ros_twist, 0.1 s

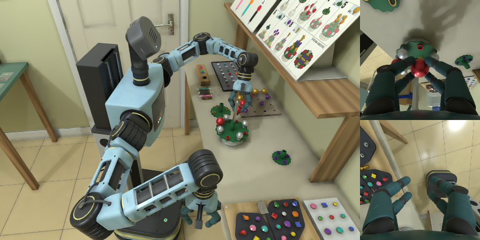R 336 -422 939, 0 0 -100, -100 -1 0, 36, tips 19 -26 131, 19 26 131, -19 26 131, -19 -26 131. L 456 141 917, -4 -39 -92, 99 -12 0, 17, tips 19 16 130, 19 -17 130, -19 -18 130, -19 17 130. Base. Camera 340 -765 1601, -13 74 -65, 99 17 0

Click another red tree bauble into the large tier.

right_twist: {linear: {x: 0.000, y: 0.000, z: 0.000}, angular: {x: 0.00, y: 0.00, z: 0.00}}
right_gripper: {position: 0.036}
right_thumb: {thumb_x: 0.000, thumb_y: 0.000, thumb_z: 0.000}
right_index: {index_x: 0.000, index_y: 0.000, index_z: 0.000}
right_middle: {middle_x: 0.000, middle_y: 0.000, middle_z: 0.000}
right_ring: {ring_x: 0.000, ring_y: 0.000, ring_z: 0.000}
left_twist: {linear: {x: -0.001, y: 0.003, z: -0.094}, angular: {x: 0.00, y: 0.00, z: 0.00}}
left_gripper: {position: 0.002}
left_thumb: {thumb_x: 0.000, thumb_y: 0.000, thumb_z: 0.000}
left_index: {index_x: 0.000, index_y: 0.000, index_z: 0.000}
left_middle: {middle_x: 0.000, middle_y: 0.000, middle_z: 0.000}
left_ring: {ring_x: 0.000, ring_y: 0.000, ring_z: 0.000}
cmd_vel: {linear: {x: 0.000, y: 0.000}, angular: {z: 0.00}}
